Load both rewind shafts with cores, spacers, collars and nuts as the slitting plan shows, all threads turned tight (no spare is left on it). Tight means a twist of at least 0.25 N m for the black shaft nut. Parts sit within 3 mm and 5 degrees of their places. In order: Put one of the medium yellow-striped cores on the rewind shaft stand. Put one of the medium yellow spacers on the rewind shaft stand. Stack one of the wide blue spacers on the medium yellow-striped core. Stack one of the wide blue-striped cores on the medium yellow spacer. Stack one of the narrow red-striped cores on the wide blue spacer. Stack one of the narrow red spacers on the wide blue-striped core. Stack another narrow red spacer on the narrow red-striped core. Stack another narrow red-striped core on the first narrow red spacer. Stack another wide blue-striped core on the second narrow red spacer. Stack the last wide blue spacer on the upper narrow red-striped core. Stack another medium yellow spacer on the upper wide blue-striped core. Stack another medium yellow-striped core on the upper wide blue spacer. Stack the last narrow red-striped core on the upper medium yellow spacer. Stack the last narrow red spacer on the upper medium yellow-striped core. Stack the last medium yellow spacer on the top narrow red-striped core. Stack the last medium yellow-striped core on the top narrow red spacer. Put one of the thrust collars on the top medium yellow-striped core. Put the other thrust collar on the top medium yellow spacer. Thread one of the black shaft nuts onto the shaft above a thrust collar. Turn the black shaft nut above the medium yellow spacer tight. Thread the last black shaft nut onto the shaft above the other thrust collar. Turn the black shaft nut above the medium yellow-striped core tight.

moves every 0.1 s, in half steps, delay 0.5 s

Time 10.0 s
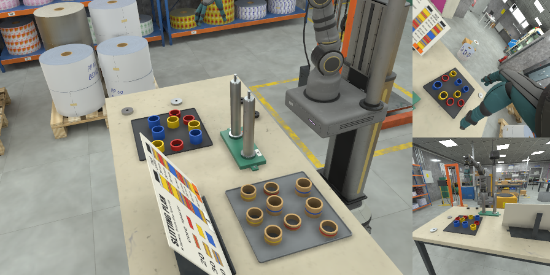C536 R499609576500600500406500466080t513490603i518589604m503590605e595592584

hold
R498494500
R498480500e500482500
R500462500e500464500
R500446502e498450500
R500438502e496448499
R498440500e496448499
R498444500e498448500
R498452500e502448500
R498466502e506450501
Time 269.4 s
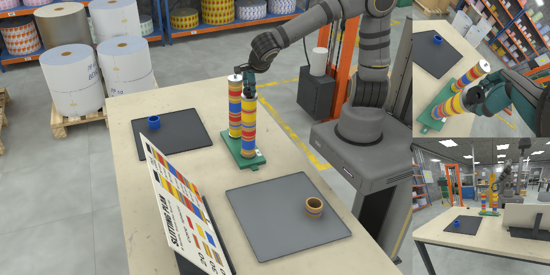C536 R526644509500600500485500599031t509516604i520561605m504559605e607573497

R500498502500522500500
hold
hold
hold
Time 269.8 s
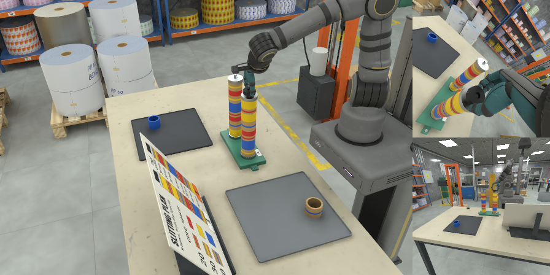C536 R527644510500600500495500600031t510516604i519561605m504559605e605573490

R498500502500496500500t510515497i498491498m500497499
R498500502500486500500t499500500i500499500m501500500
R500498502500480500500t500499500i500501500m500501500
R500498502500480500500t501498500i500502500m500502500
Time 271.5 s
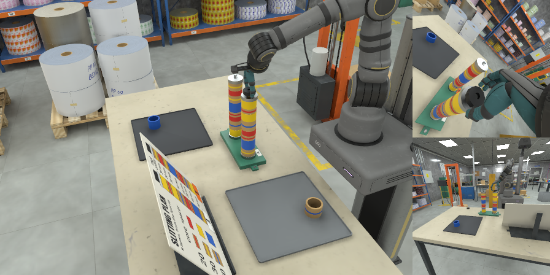C536 R527644510500600500493500600055t512505604i518572605m503572605e605573491

R498500500500482500500t500500501i500495500m500495500
R498500500500490500500t500499500i500495500m500495500
R498500500500496500500i500495500m500495500
R500500500500502500500i500495500m500495500
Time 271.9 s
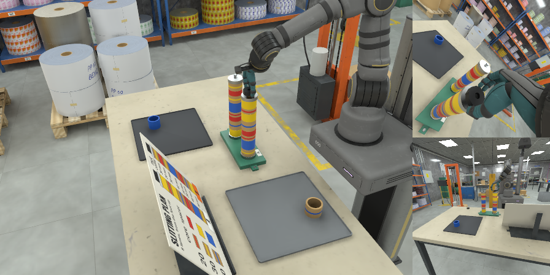C536 R527644510501600500480500598047t513510604i518569605m504570605e607574500

R500500500500510500500i500499500m500495500
R500500500500528500500m500495500
R500500498500550500500i500501500m500495500
R500500498500562500500t500505500i500496499m500499500
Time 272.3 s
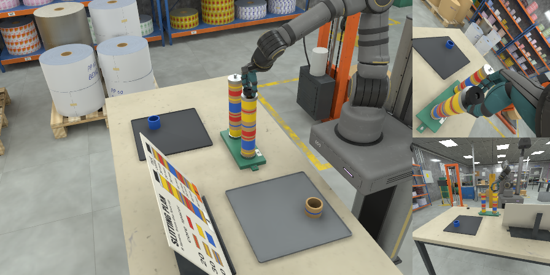C536 R527644510500600500467500594039t513512605i518563605m504563605e610575507

R498498498500566500500t501514499i499491498m500498499e459502339
R496496497502560502500t501518497i499488497m500496498
R496498497500552500500t503519497i499486497m500494498
R496500499500542500500t506520496i499485496m500493497
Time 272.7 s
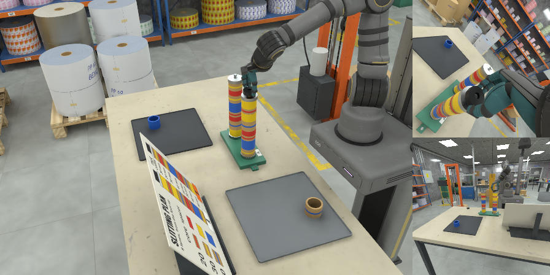C536 R527644510500600500472500596036t513511604i518561606m504558605e609575505

R496500499500532500500t509522495i499484496m500491497
R496500499500520500500t511524494i499483495m500490496
Rt512524494m500492497
Rt513524494
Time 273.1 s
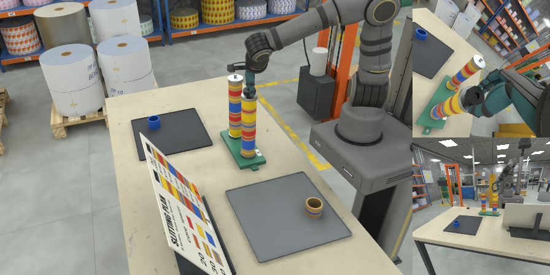C536 R527644510500600500509500600033t509514604i518561605m504558605e602574481

Rt514523494
R494498501
Rt511518496i499487496m501495498
R494498501500492500500t504506499i499496499m500498499
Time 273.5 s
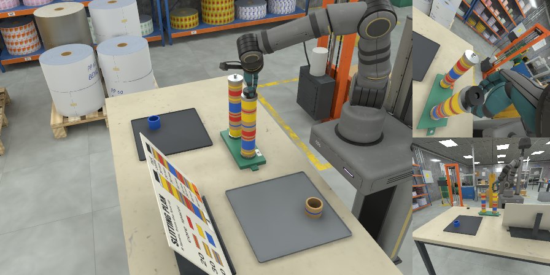C536 R527645510500600500529500596029t506516604i518559605m503556605e596578472

R494498501500482500500t500499500i500501500m500501500
R494498501500476500500t500499500i500501500m500501500
R496498501500476500500t500498500i500501500m500502500
R496498501500480500500t500498500i500502500m500502500
Rt502495500i500505500m500507500
Rt504491501i500512500m501513500
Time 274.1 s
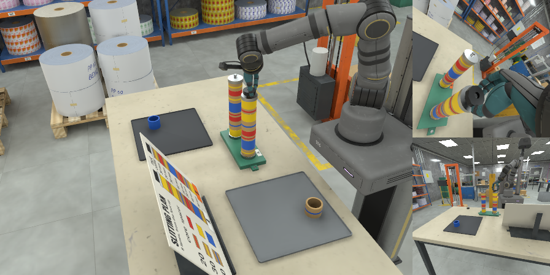C536 R527645510501600500529500596029t506516604i518560605m503556604e596578471

Rt506492501i500510500m501515500
R500500500498498500500t505496501i500506500m501509500
hold
hold
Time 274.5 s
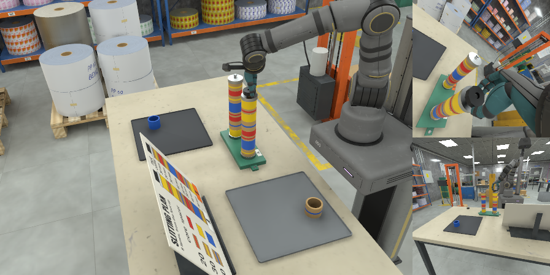C536 R527644510500600500517499599035t505513604i518562605m502559605e600576475

R498478502t501500500e508496519
R498454502t501500500
R498430502
R500422502
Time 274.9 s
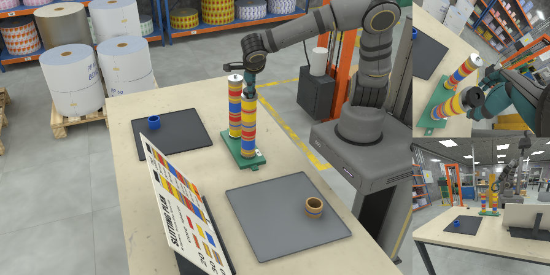C536 R527644510500600500514500599055t510505605i518573605m503573605e600575476

R500434500
R500452500
R500474500
hold
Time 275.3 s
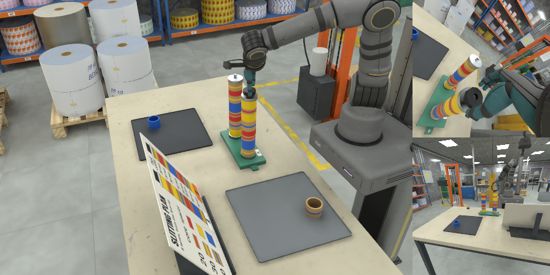C536 R526641510500600500514500599054t512506605i518573605m503573605e601575479

R500496502
hold
hold
hold
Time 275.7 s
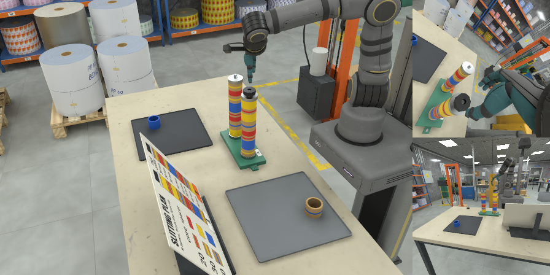C536 R527630510500600500514500599054t512506605i518573605m503573605e603574484

R498500502
R497500508494496499500
R494498513488492498500
R493498523482486498500
R490496533476480499500e503498521
R488496543470474498500e505498525
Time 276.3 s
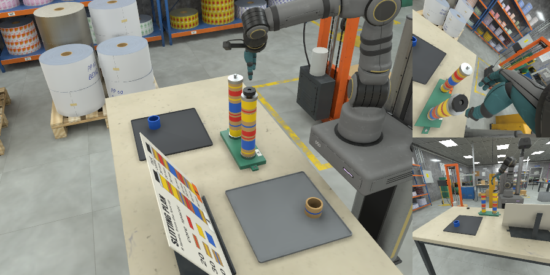C536 R527628510500600500514500599054t512506605i518573605m503573605e604574485

R487496555467468502500e504498529
R485496567467462506500e503500535
R485494581468458510500e503502541
R486494591472456514500e500502542
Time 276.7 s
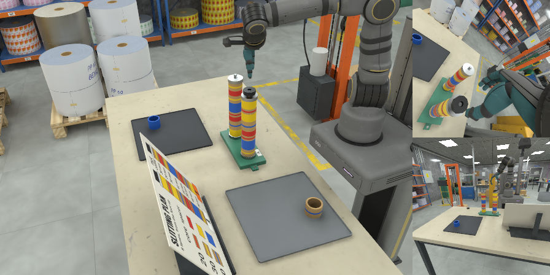C536 R526628512502600493508507599054t512506605i518573605m503573605e604574487

R488498603477454519500e498504544
R492502618485454522500e496506542
R501504629495454524500e494508542
R508508636503458525500e491508539
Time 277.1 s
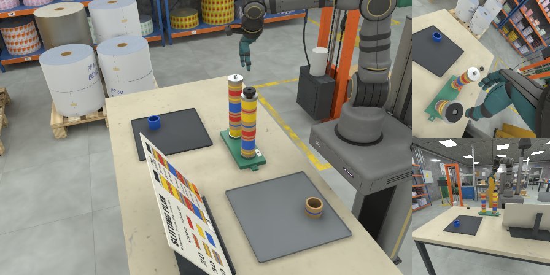C536 R524627521504597474489526596054t512506605i518573605m503573605e605573491

R517512642513462522500e489508537
R525514645521466521500e488510533
R534516642528470516500e488510531
R539514634533474510500e488510527
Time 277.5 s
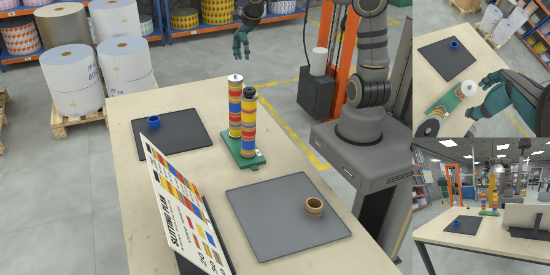C536 R523627539503593462460536585054t512506605i518573605m503573605e605574499

R542512623534480505500e487508522
R544508609534484503500e487508518
R542506592531486498500e490508513
R536502575527490497500e493506509
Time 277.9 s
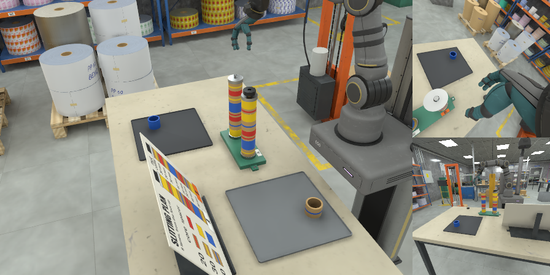C536 R525629563498595469438523575054t512506605i518573605m503573605e603576506

R527500554521492497500e493504507
R518500535514496498500
hold
hold
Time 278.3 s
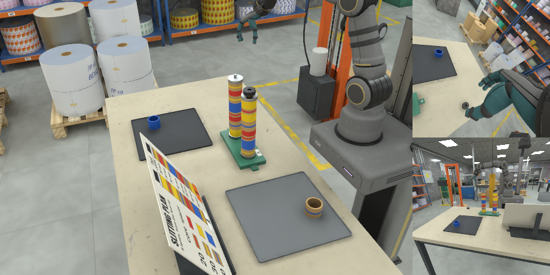C536 R533631585498599487429507570054t512506605i518573605m503573605e601577511

hold
hold
hold
hold
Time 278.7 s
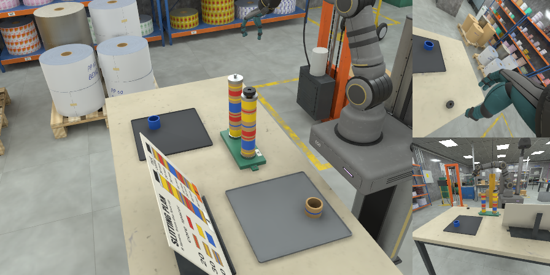C536 R538631595500600499426500567054t512506605i518573605m503573605e599578512

R498500498
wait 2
R507512493500486500500
R518530488500470500500
R526556489500452500500
R524578499500440500500
R512600514500438500500
R496614528500442500500
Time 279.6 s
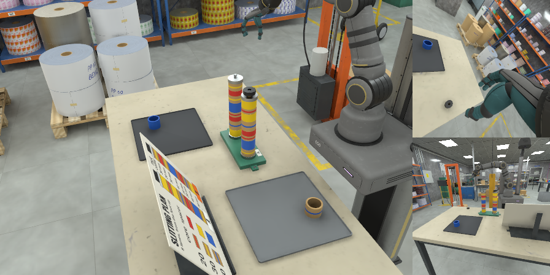C536 R538631595500600500426500567054t512506605i518573605m503573605e599578512

R483620536500450500500
R477622539502458500500
R471620538502466500500
R465618536502474500500
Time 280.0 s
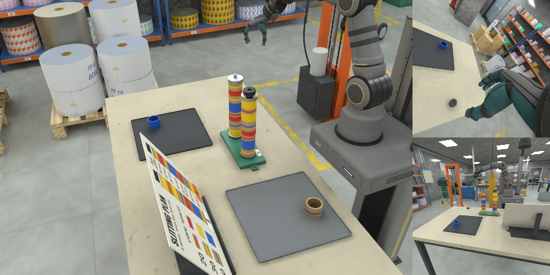C536 R542639593500600500412500547054t512506605i518573605m503573605e601579515

R459618535500478500500
R457616535500482500500
R460610531502486500500
R467600524502490500500
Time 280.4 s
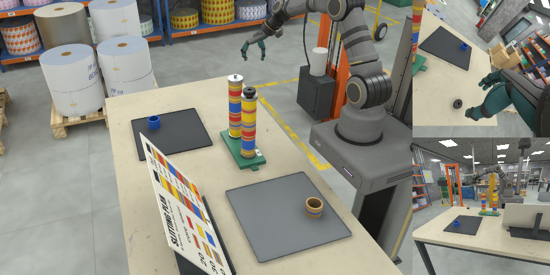C536 R540659599501600500402501517054t512506605i518573605m503573605e599589530

R476578515
R487556508
R494530503
hold
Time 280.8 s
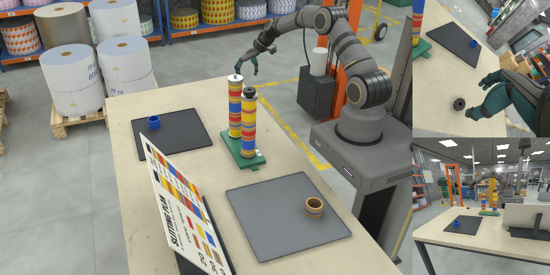C536 R534680605501600499400501502054t512506605i518573605m503573605e594605543

hold
hold
hold
hold
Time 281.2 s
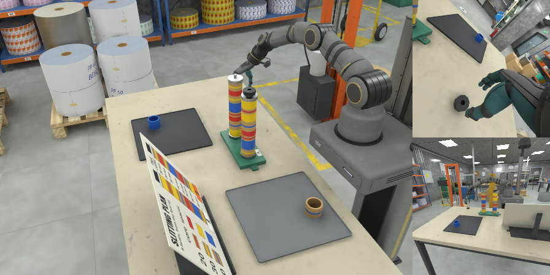C536 R530695609501600500400501498054t512506605i518573605m503573605e590619548

R498516498
R498532498
R498548498
R498552498
R498552498
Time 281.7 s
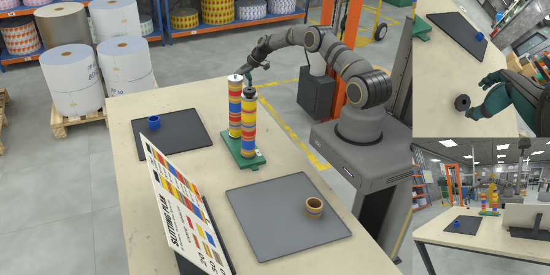C536 R529696609501600500400501498054t512506605i518573605m503573605e590620548

R498550498
R498540500
R498528500t500502500i500497500m500497500
R498516500t500504500i500495500m500495500
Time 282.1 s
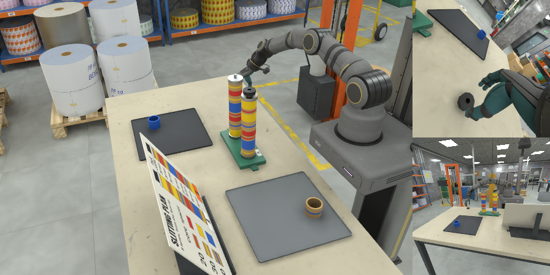C536 R529702609501600500400501498054t512506605i518573605m503573605e589623549

hold
Rt500504500i500495500m500495500
R500500498t500504500i500495500m500495500
Rt500504500i500495500m500495500
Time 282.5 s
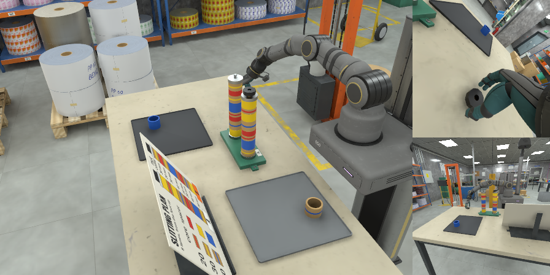C536 R529710609501600500400501498054t512506605i518573605m503573605e589629550

Rt500504500i500495500m500495500
Rt500504500i500495500m500495500
Rt500504500i500495500m500495500
Rt500500499i500499500m500501500
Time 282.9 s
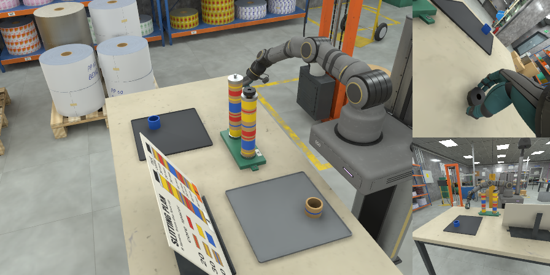C536 R529712609501600500400501498045t513510605i518567605m503568605e588631550

Rt501509499i499495499m500499500
Rt501518496i499490497m500496498
Rt502525494i499485496m500492498
Rt502523495
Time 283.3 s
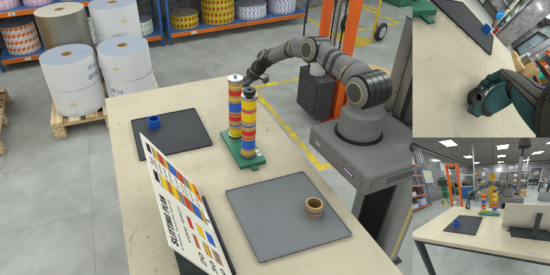C536 R529712609501600500400501498036t513513605i518562606m503562605e589631550

R498494500t502523494i500484496m500491498
R496470497500498502500
R493442493500494502500
R479412479500484500500
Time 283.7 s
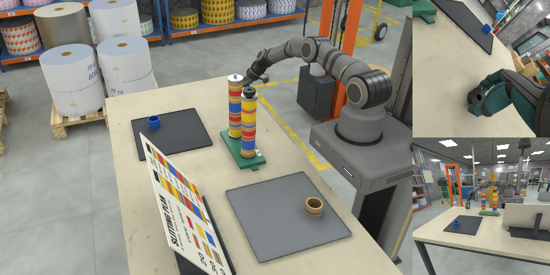C536 R529712609501600500400501498034t513515604i518561605m503562605e589631550

R465396463500472500500
R453390447500462500500
R450390437500456500500
R451394427500456500500
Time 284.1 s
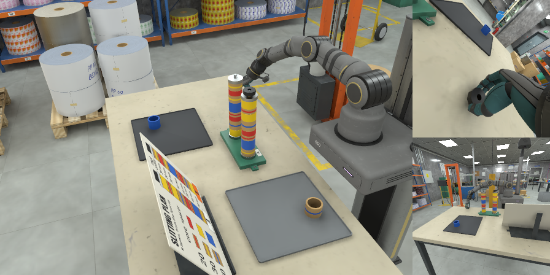C536 R529709609500600500400500498033t513515604i518561605m503561605e589630550

R456396419500458498500
R461400414500460498500
R466402411498460500500
R468404405498462500500
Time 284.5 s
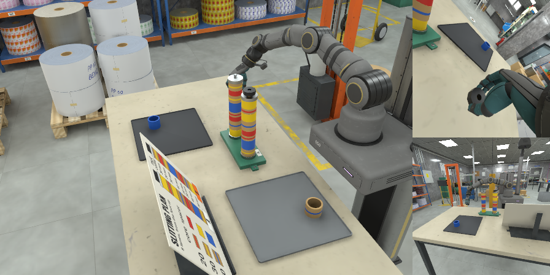C536 R523692603500600500402500481033t513515604i518561605m503561605e587621548

R475406404498464500500
R479408400500464500500
R484410397500466500500
R488414393498466500500
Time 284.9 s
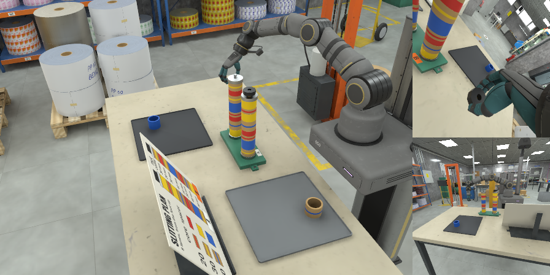C536 R515675589500600501410501457033t513515604i518561605m503561605e584612543

R492416392498468500500
R498424397498472498500
R501432403500476498500
R504450424500482500500
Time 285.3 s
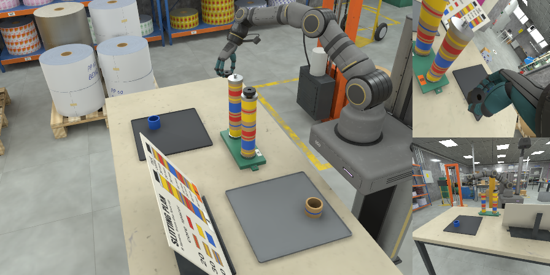C536 R511659573500600501421500439033t513515604i518561605m503561605e583602536

R503468444498486500500
R502484470498492500500
hold
R499498496
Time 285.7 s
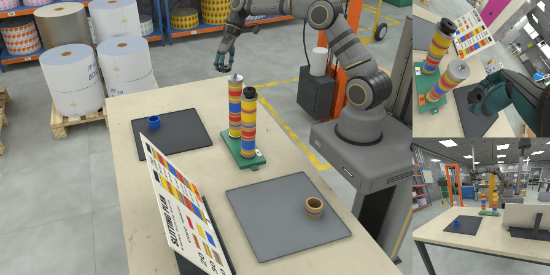C536 R510644555500600501434500425033t513515604i518561605m503561605e585593528

hold
hold
R516502484
R534504470
